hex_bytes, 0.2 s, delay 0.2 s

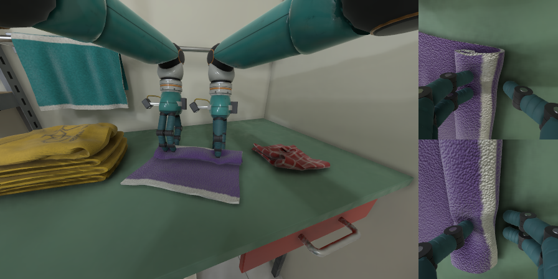R 26 190 357, -2 97 -22, 10 23 97, 35, tips 0 -27 145, 12 26 147, -12 26 147. L -108 184 379, -2 97 -22, 13 22 97, 36, tips 0 27 146, 12 -26 146, -12 -26 146. Base. Head 0 24. Camera 1073, 0 41 91, 100 0 0

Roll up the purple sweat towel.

800800800800800800B9880080C8018008008008008008007FD80B82C7BC7FC801B70800800800800800800800800800800800800800800
